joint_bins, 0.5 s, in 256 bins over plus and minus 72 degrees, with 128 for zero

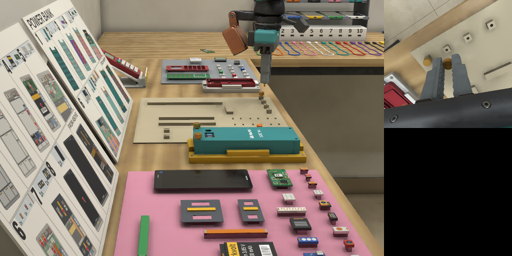R joints 41 24 75 0 80 -38, 688 -553 893, 0 0 -100, 7 100 0, 12. Camera 606 818 1208, 18 -93 -31, -98 -19 1

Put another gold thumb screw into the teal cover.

121 115 140 128 130 74 1
